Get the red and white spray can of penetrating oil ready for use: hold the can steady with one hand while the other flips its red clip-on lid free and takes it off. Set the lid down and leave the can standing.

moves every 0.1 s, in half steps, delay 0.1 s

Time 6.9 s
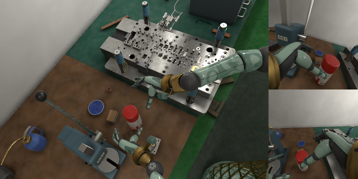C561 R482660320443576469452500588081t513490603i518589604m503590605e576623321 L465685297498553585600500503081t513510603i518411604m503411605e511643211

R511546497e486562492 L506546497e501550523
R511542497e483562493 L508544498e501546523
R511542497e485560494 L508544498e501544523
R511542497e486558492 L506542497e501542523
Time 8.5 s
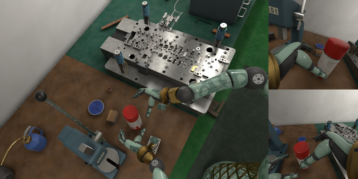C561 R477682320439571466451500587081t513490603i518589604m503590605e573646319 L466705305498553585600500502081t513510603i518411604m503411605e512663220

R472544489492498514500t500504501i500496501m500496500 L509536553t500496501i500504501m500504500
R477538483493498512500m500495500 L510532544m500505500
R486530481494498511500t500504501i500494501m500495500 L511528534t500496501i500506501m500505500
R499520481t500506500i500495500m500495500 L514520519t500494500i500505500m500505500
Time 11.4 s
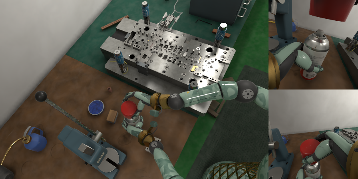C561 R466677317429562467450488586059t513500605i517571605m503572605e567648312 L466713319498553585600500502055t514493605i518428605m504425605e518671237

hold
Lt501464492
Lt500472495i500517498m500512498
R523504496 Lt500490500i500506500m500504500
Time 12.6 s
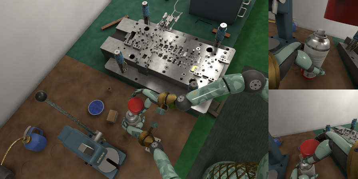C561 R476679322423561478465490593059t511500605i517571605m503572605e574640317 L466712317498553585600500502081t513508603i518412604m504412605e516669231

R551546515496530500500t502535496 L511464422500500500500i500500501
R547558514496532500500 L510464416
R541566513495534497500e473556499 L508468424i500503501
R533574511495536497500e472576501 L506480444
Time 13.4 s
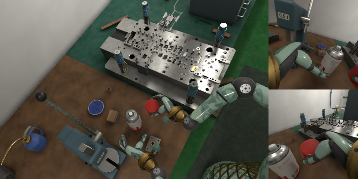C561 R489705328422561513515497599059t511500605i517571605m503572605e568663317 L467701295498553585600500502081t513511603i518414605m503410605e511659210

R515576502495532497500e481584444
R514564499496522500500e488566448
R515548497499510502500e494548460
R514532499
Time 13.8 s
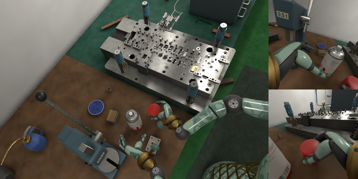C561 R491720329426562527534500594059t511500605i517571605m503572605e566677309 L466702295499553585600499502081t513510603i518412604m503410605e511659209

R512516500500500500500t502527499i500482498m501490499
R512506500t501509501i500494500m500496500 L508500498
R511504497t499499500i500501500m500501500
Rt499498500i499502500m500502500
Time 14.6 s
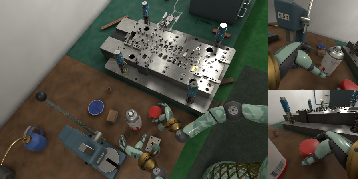C561 R491724328426562528535500594070t512495605i517576606m503577605e566679307 L467701295498553585600500502081t513510603i518412604m503410605e511659210

Ri501510498
hold
R513496498t501499500
R518486496
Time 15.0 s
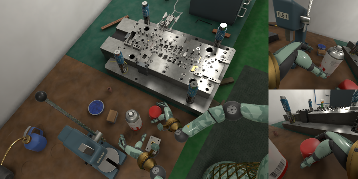C561 R491724329426562527534499594081t512490603i518586605m503589605e566679308 L467702295499553585600499502081t513510603i518412604m503410605e511659209

R523470495
R530444491
R534422489e512468536 L507502499499500502500
R535412490
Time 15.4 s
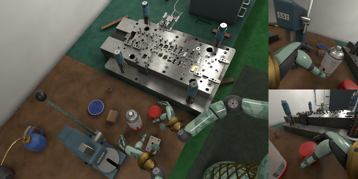C561 R495715327426562527534499594081t513489603i518586605m503590605e568673316 L467701295498553585600500502081t513510603i518412604m503410605e511659209

R533412491500500500500
R524430493
R515452494
R508476498
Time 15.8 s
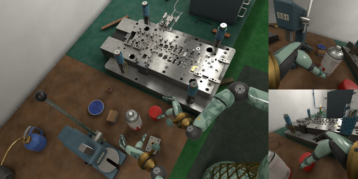C561 R500698325426561527535500594081t513489603i518586605m503590605e570664321 L467701295498553585600500502081t513510603i518412604m503410605e511659209

hold
hold
hold
R507502499
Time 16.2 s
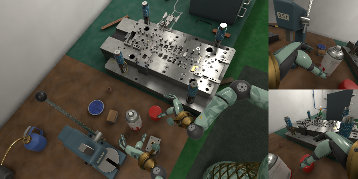C561 R500696325426562527535500594081t513489603i518586605m503590605e570663321 L467701295498553585600500502081t513510603i518412604m503410605e511659210

hold
hold
hold
hold
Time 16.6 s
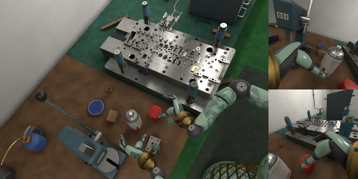C561 R500697325426562527534500594081t513489603i518586605m503590605e570663321 L467701295498553585600500502081t513510603i518412604m503410605e511659209

hold
hold
hold
hold
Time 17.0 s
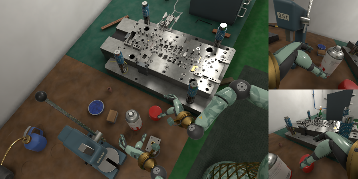C561 R500696325426562527535500594081t513489603i518586605m503590605e570663321 L467701295498553585600500502081t513510603i518412604m503410605e511659209

hold
hold
hold
hold
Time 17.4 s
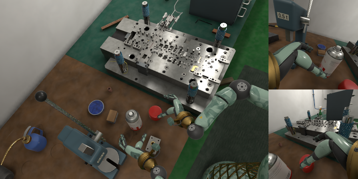C561 R500696325426562527534500594081t513489603i518586605m503590605e570663321 L467701295498553585600500502081t513510603i518412604m503410605e511659209

done
